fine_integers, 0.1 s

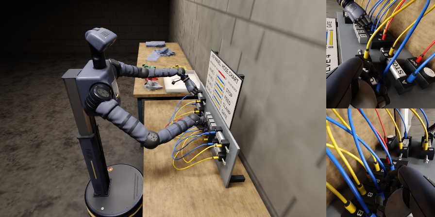R 698 -73 159, 68 -6 -73, -2 99 -10, 2, tips 20 35 107, 19 59 108, 6 45 62, -10 43 56, -22 42 51. L 699 275 245, 66 10 -74, -2 99 11, 2, tips 21 -35 106, 18 -59 108, 7 -45 62, -10 -43 56, -22 -42 51. Base. Camera 320 -1067 989, 7 84 -54, 100 -7 1
69763,-7337,15879,-715,23867,-1109,208,1954,3503,10690,1870,5880,10848,622,4542,6245,-1024,4294,5582,-2241,4208,5107,69893,27512,24482,221,24129,1417,192,2119,-3517,10627,1827,-5878,10755,663,-4540,6238,-975,-4323,5582,-2188,-4185,5074,0,0,0

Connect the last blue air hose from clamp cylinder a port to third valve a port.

70908,-7593,15880,-629,23650,-1141,0,2066,5857,9013,2314,3656,9248,624,4540,6253,-1071,4333,5504,-2200,4211,5118,71038,27958,24573,87,23733,1417,0,2077,-5642,9303,2332,-3828,9253,665,-4538,6247,-1006,-4368,5556,-2218,-4175,5086,14,0,0
